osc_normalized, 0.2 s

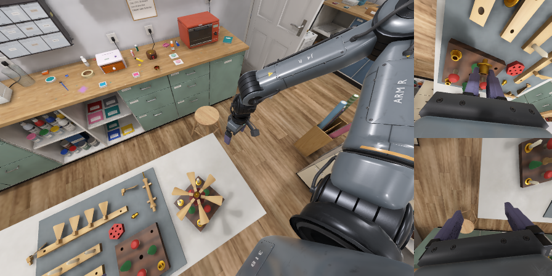R 370 -385 297, 0 0 -100, 0 100 0, 94. L 333 382 131, 11 -31 -95, 99 3 10, 20. Base. Camera 208 -47 862, 37 -35 -86, -69 -72 0

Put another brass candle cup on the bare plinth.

[0.000, 0.000, 0.000, 0.000, 0.000, 0.000, -1.00, 0.120, -0.105, 0.049, -0.197, 0.005, 0.066, 1.00, 0.000, 0.000, 0.000]
